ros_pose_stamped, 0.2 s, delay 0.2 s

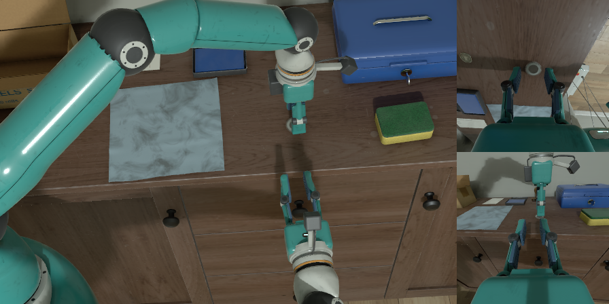R 540 316 65, -9 100 0, 100 9 0, 26. L 552 481 34, 0 0 -100, 9 -100 0, 45. Camera 494 -264 1080, -6 54 -84, 100 -3 -9
right_pose: {position: {x: 0.5401, y: 0.3164, z: 0.0650}, orientation: {x: -0.479, y: -0.521, z: -0.478, w: 0.520}}
right_gripper: {position: 0.0258}
left_pose: {position: {x: 0.5524, y: 0.4814, z: 0.0340}, orientation: {x: -0.999, y: -0.045, z: 0.000, w: 0.001}}
left_gripper: {position: 0.0450}

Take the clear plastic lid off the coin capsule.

right_pose: {position: {x: 0.5402, y: 0.3164, z: 0.0648}, orientation: {x: -0.479, y: -0.521, z: -0.478, w: 0.520}}
left_pose: {position: {x: 0.5500, y: 0.4799, z: 0.0174}, orientation: {x: -0.999, y: -0.044, z: 0.000, w: 0.001}}
